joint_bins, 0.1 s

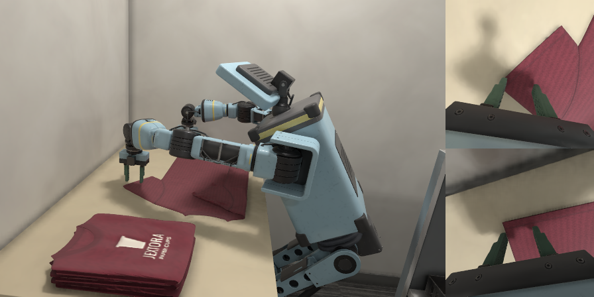R joints 124 35 -102 50 -82 83 -88, 671 -373 34, 1 0 -100, -98 -21 -1, 50. L joints 125 5 -106 37 -76 83 -47, 688 118 34, 0 0 -100, -98 -21 0, 50. Torso joints 335. Base. Camera -11 1232 617, 27 -91 -31, -95 -31 9

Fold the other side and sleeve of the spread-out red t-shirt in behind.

127 128 128 128 128 127 128 116 127 128 128 128 127 127 128 117 128 128 128 128
